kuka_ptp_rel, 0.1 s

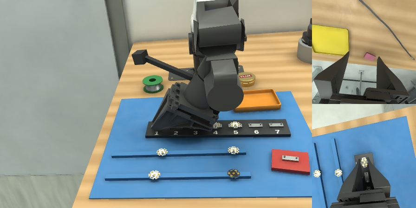R joints 3 11 127 49 120 -85, 320 -409 846, -7 -51 -86, -100 2 6, 19. L joints 1 23 75 80 89 -4, 398 297 948, 3 -1 -100, 8 100 -1, 75. Camera 885 -318 1240, -84 -13 -52, -9 99 -11

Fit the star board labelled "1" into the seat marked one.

R: PTP_REL {A1 0.09, A2 0.10, A3 0.00, A4 0.01, A5 0.18, A6 0.10}
R: GRIP(17.7)
